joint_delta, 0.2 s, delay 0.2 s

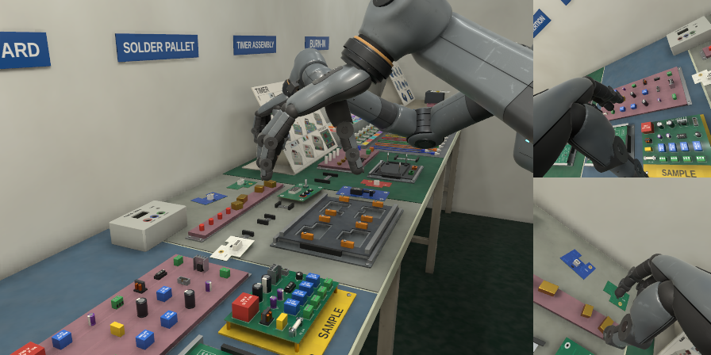R joints 22 52 -5 107 32 -92 46, 599 -421 147, -1 1 -100, 88 -47 -1, 28, tips 17 14 124, 26 73 125, 6 44 75, -13 40 67. L joints 54 64 -37 132 57 -95 68, 533 142 243, 0 0 -100, -100 0 0, 96, tips 17 13 122, 29 -106 123, 6 -107 125, -18 -107 121. Torso joints 589. Base. Camera 577 711 401, 3 -95 -30, -100 -3 -1

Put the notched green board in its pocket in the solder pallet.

R624468421232416577566484t500511499i499486498m500500499r500500500 L500500500500501500500500
